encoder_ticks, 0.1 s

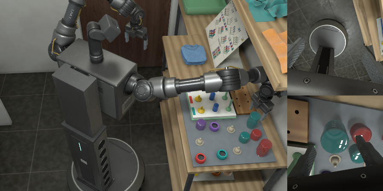R joints -44 120 6 58 -63 40 -67, 413 -756 130, 0 0 -100, -52 -85 0, 76. L joints 152 -4 -123 111 -31 46 -149, 387 -9 286, 0 0 -100, 0 -100 0, 110. Torso joints 675. Base. Camera -781 -737 1458, 56 32 -76, 52 -85 2
1542,3419,2114,2703,1327,2503,1286,76,3779,2003,651,3306,1694,2571,354,110,675,0,0,2048

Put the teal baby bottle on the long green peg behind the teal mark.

1539,3418,2115,2703,1330,2502,1287,76,3779,2003,651,3306,1694,2571,354,110,675,0,0,2048
